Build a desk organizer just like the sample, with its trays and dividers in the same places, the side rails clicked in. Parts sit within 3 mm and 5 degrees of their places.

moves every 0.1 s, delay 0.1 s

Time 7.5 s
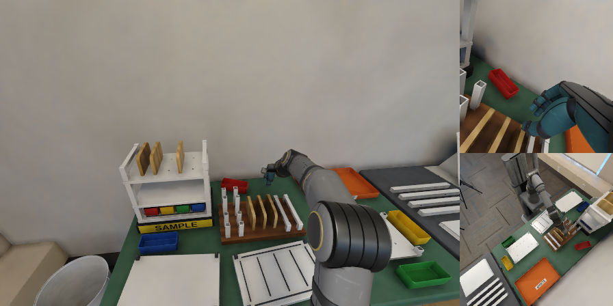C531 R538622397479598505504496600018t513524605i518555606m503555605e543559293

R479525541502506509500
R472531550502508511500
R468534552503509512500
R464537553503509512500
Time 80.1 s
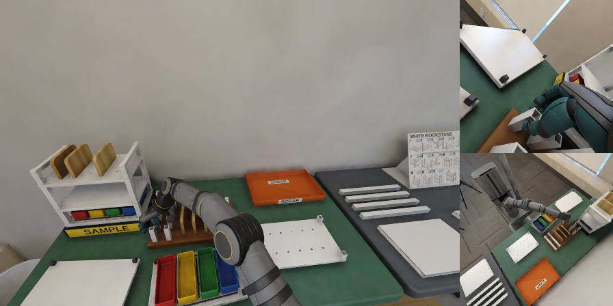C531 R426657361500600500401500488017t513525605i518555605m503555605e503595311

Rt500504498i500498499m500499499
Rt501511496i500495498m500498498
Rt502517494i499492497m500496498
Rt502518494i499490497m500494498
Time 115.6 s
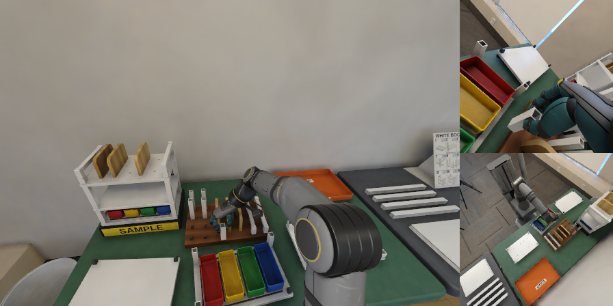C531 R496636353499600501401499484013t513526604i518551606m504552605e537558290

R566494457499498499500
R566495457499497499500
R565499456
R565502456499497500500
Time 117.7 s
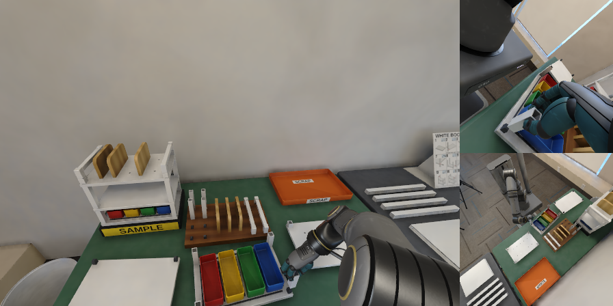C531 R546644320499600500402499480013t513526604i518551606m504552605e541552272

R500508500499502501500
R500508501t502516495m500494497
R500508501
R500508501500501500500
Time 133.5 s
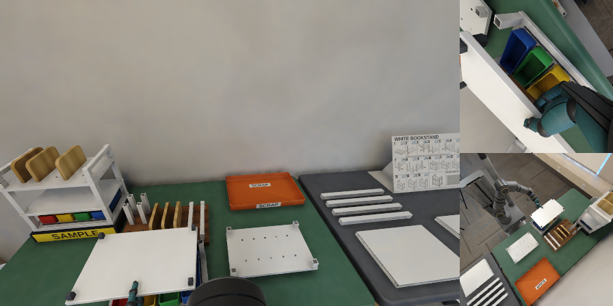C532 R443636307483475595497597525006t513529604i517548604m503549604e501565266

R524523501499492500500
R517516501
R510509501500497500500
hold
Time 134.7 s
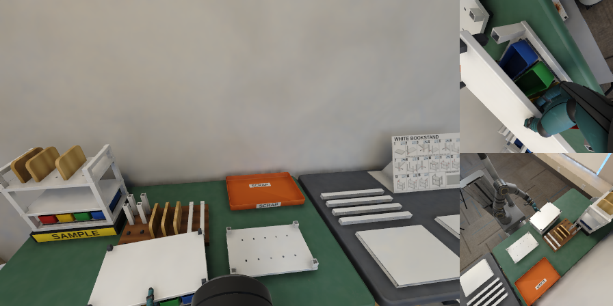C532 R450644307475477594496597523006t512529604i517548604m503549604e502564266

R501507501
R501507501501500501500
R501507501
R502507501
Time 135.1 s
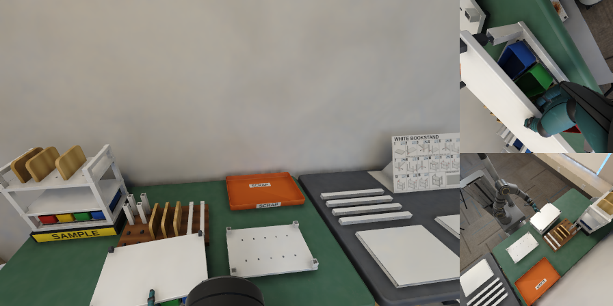C532 R450647307475477594496597523006t512529604i518548604m503549604e500565266

R501507501500500500500
R501507500
R501507500499500500500
R501507500499500500500
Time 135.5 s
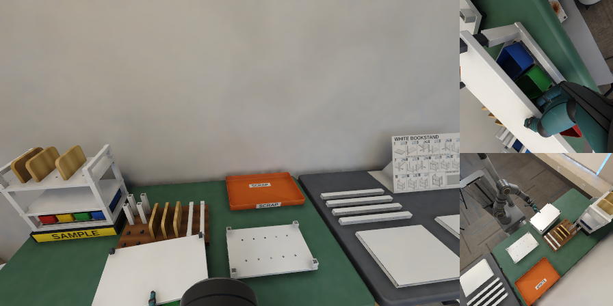C532 R450649307475477594496597523006t512529604i518549604m503549604e498567266

R501506501495500499500
R501504501490500497500
R501502502485500496500
R501500502482500495500
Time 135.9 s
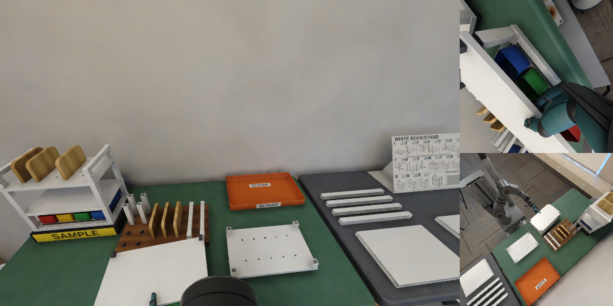C532 R450651307474483595498599517006t512530604i518549604m503549604e498567267

R501500501480500495500
R500500501480500495500t500524488m501491496
R500500501480500495500
R500500502481500495500
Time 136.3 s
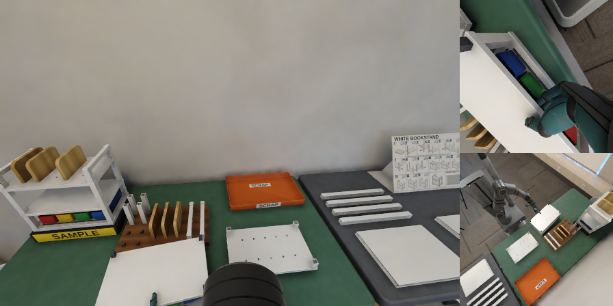C532 R450652307474503597503600497006t512531603i518550605m503550605e505563268

R500500502485500496500
hold
R501501502495500499500
hold
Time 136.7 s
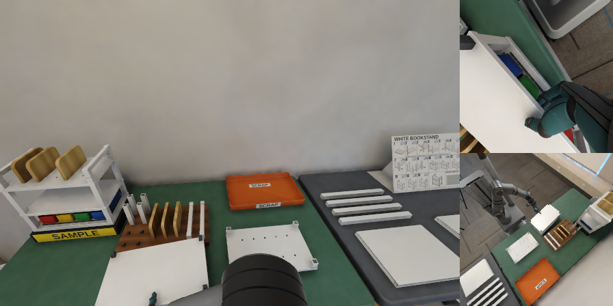C531 R450652308475518595507598483006t512530603i518549605m504549605e509560270

hold
hold
R500499501501500500500
hold
Rt501523489i499488496m500490495
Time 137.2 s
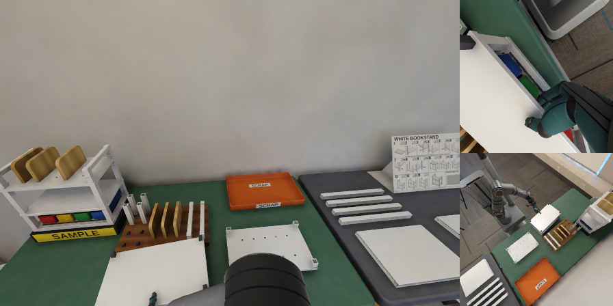C531 R450652308474519595507598482006t512531603i518550605m504550605e510560270

R501500501500500500500
R501500501
R501499501501500500500t501522490i500486495m500489494
hold
hold
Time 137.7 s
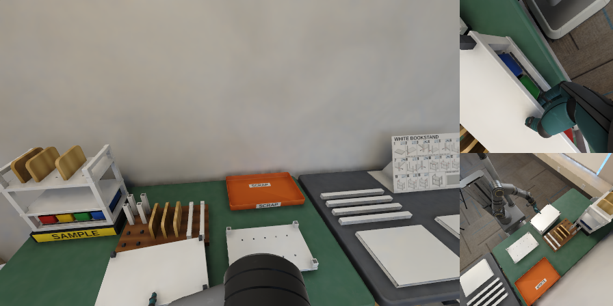C532 R450652307474518595507598483006t512531603i518550605m503550605e510560269

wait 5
Rt501516494i499490496m501492496
Rt500505499i500497499m500498499
Rt500499500i500501500m500501500
R501500501t500499500i500501500m500501500
Rt500498500i500502500m500501500
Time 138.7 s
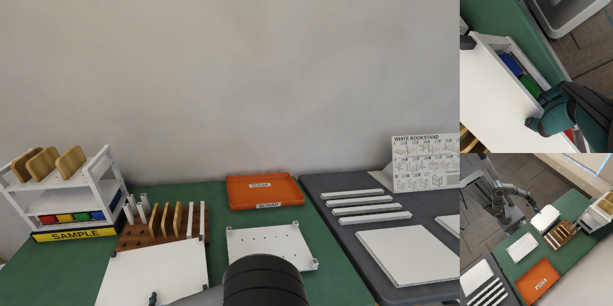C532 R450652307475517595507598484008t512530603i518551606m502551605e510560269

Rt500498500i500502500m500502500
Rt500494500i500505500m500505500
Rt500494501i500504500m501504500
Ri500502500
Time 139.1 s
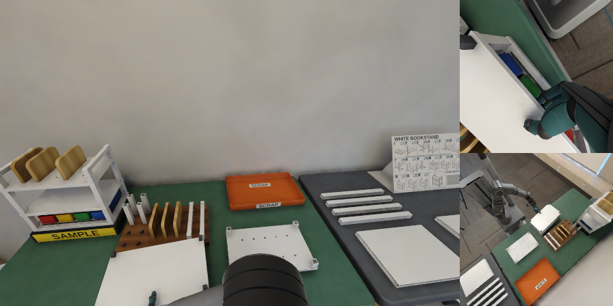C532 R450652308474517595507598484016t512526603i518555606m502555606e510560269

hold
R501500498499500500500
R504501490497500500500
R506500480496500500500t501497500i500502500m500502500
R509493473495502502500i500503500m500503500
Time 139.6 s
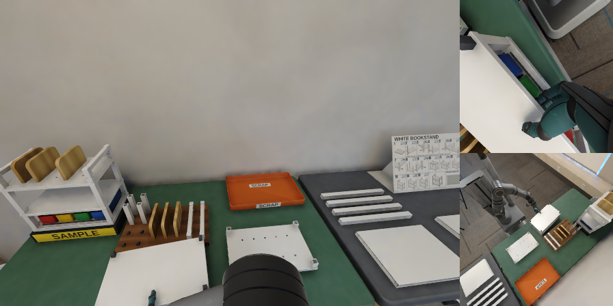C532 R450652307474518595507598483021t512523604i518556606m503557606e510560269

R510481471494506504500
R509463480490511509500
R508447494487516513500t500499500
R506438512483519516500
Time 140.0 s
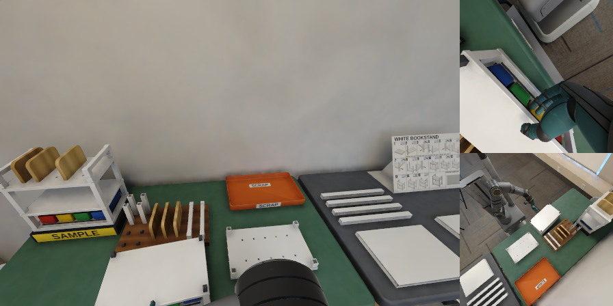C532 R452649299478523595503597477026t513520604i518559606m503559606e515558266

R506438527482521517500
R505449537483519516500
R504462539486517514500
R503477530490511510500
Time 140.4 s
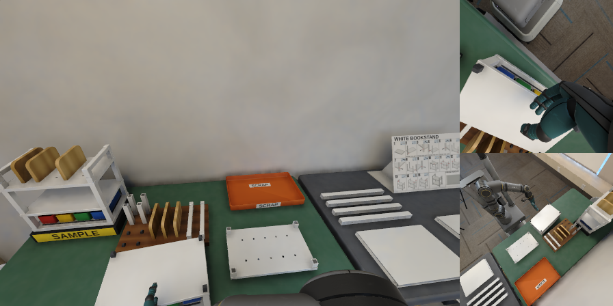C531 R454632304492536593482591463027t513520604i518559606m503560606e529554262

hold
hold
hold
R501499502
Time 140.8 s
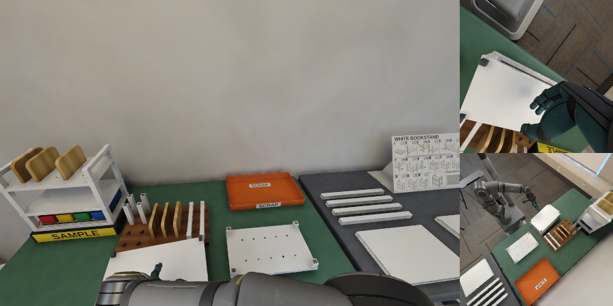C532 R455627311497544590471585457027t513520604i518559606m503560606e532554262

hold
hold
B500501500
B500508500
B500521500
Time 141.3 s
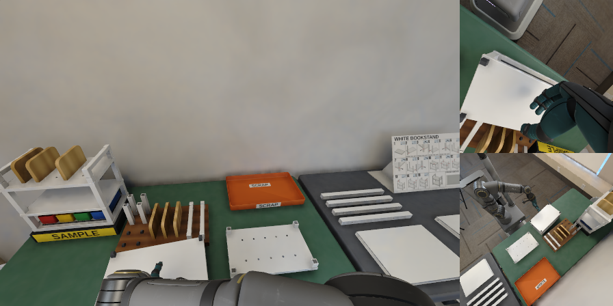C532 R455626311497544590470585457027t513520604i518559606m503560606e532554262

B500535499
B500548499
B500558499
B500565499
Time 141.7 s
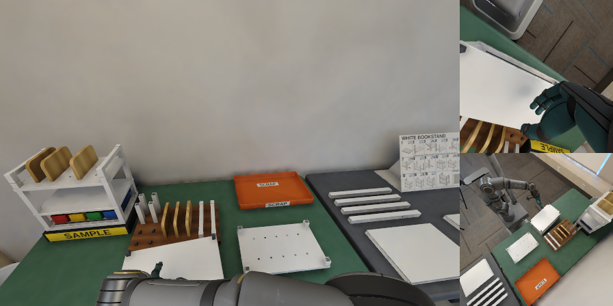C530 R451624315498544590469585458027t513520604i518559606m503560606e529552265

B500568499
B500567499
B500563499
B500555499
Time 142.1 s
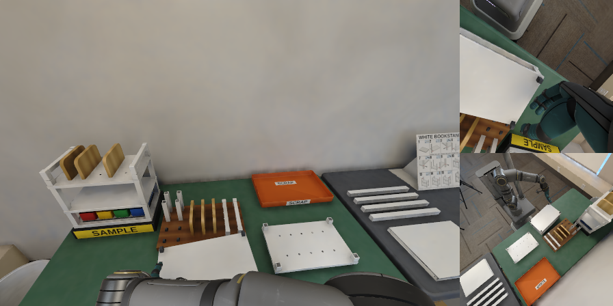C532 R452626312498544590470585458027t513520604i518559606m503560606e532554262

B500545499
B500531500
B500516500
hold
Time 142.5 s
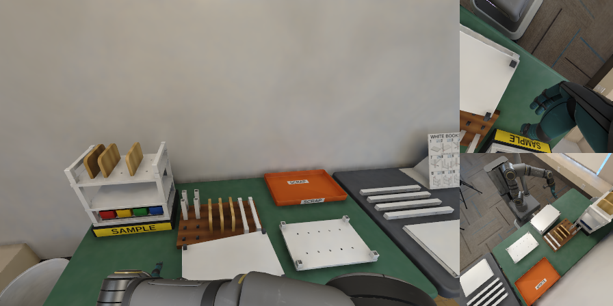C531 R453626311499544590470585458027t513520604i518559606m503560606e531554261

R502499501500500500500
hold
hold
hold
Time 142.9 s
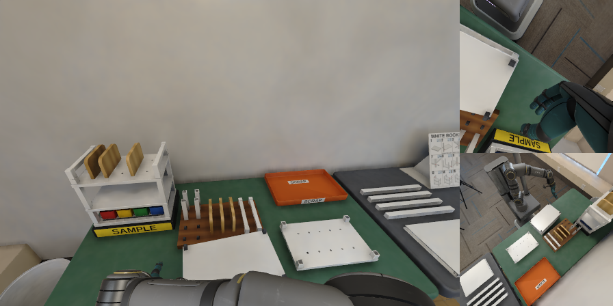C531 R453626311499544590470585458027t513520604i518559606m503560606e529554261

hold
R500499517495505505500
R499498535490511509500
R498498555485518515500
R497498567482522518500
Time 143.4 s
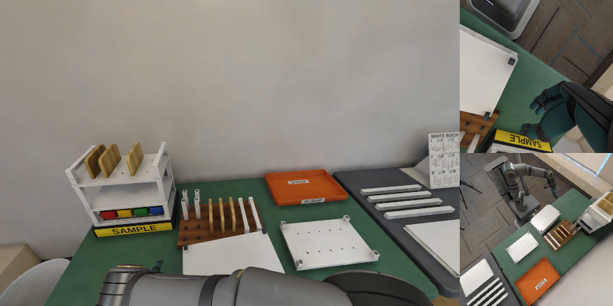C531 R453626314500547588466583456027t513520604i518559606m503560606e529554262

R497498573480524520500
R498498576479524521500
R498499577479524521500
R499501578479524521500
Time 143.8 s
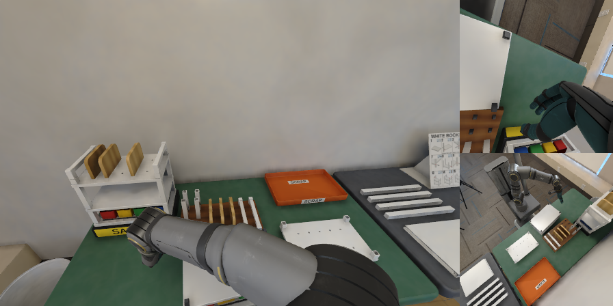C531 R452627333510564576441565452027t513520604i518559606m503560606e523555269

R499502578480525521500
R500504578480525522500
R500505577479525522500
R500507577479524522500
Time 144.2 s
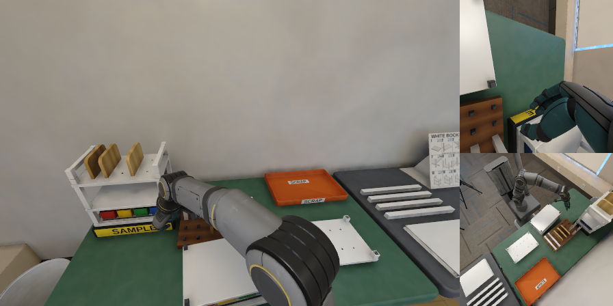C531 R452628355511581558418541459027t513520604i518559606m503560606e516560283

R501508575480524521500
R501509571481523520500
R501509561483520517500
R501508549486516514500
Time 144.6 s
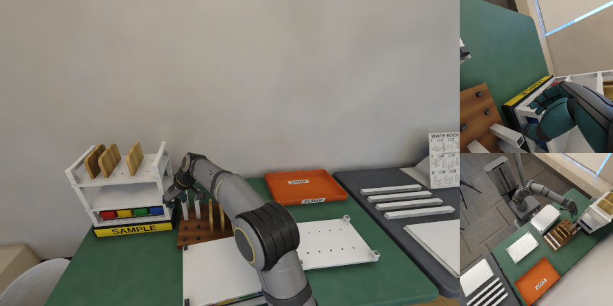C531 R452630377505592538404515476027t513520604i518559606m503560606e513572301

R501505533491510510500
hold
hold
R501500502
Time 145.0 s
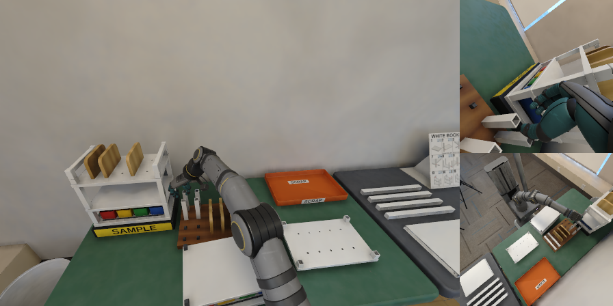C531 R452632389498597526401501488027t513520604i518559606m503560606e512584312

hold
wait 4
R501499499
hold
hold
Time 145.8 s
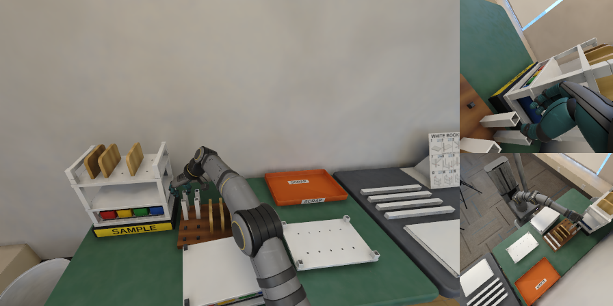C531 R452632389497597526401500489027t513520604i518559606m503560606e513585312

hold
hold
R501510500
R501520500500501499500
R501529499
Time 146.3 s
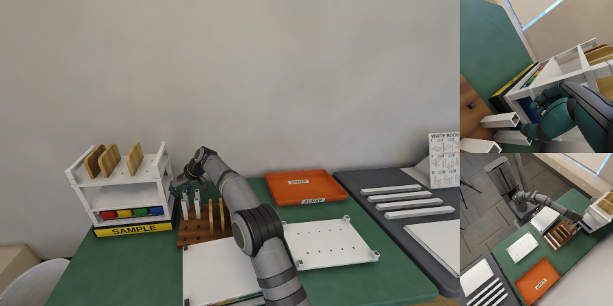C531 R452633389497597526401500489027t513520604i518559606m503560606e513584312

R501531499
R501527499500500500500
R502522500
R501514500
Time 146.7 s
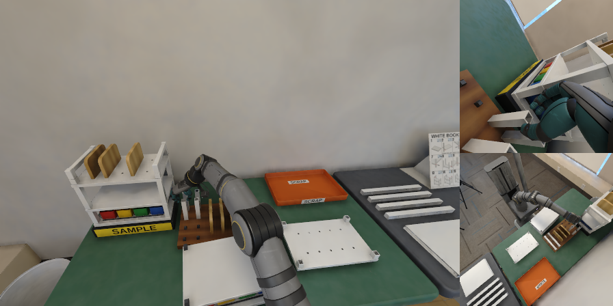C531 R452641389498597526401501489027t513520604i518559606m503560606e513585313

hold
hold
Rt500503500i500496499m500496499
R501500500t500505500i500493499m500494499
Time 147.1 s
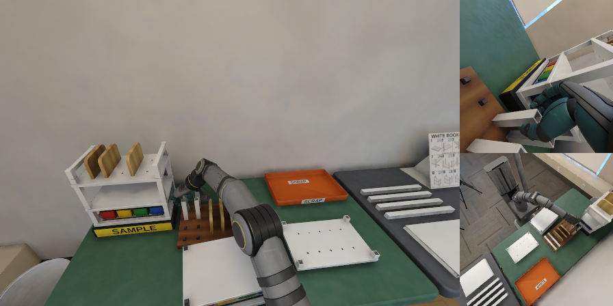C531 R452645389498597526401500489027t513520604i518559606m503560606e513586313

Ri500494500
Rt500504500i500496500m500495500
Rt500504500i500496500m500496500
Rt500499500i500495500m500496500
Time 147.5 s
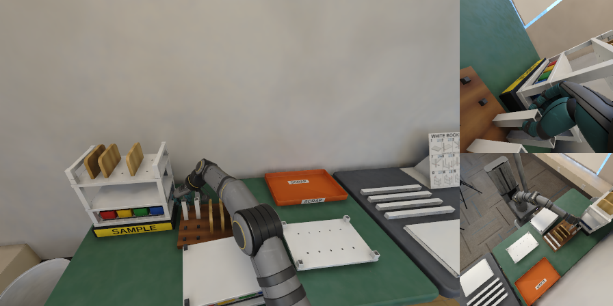C531 R452645389498597526401500489017t513524604i518553605m503554605e513586313

Rt500502500i500498500m501500500
Rt501509497i499496498m500499499
Rt501517495i499493497m500498499
Rt502517494i499491496m500496498
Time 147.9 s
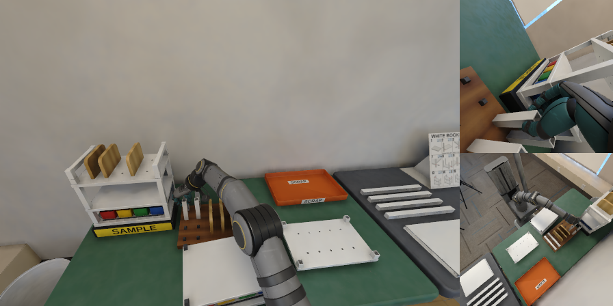C531 R452645389498597526401500489015t513524605i518551605m504552605e513586313

Ri500490496m500495498
Rt501515495i500489496m500494498
hold
hold
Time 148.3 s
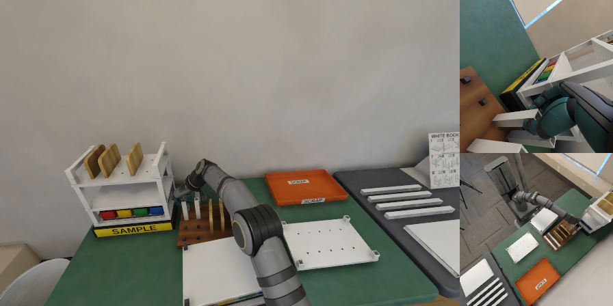C531 R452645389498597526401500489013t513526604i518552605m503552605e513586313

hold
R501490500
R501481499
R502468494
R504460486500499500500
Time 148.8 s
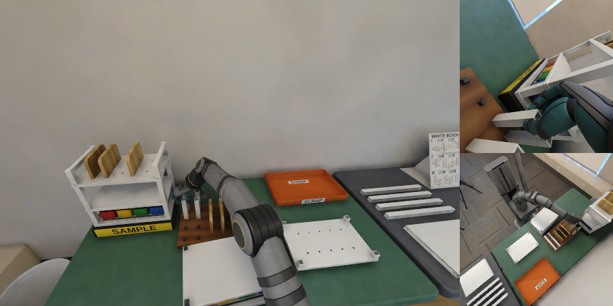C531 R452642389498597526401500489013t513526604i518551605m503552605e513586313

R507457473500498500500
R511459460499497500500
R514463448499496500500e516451456
R515467441499496500500
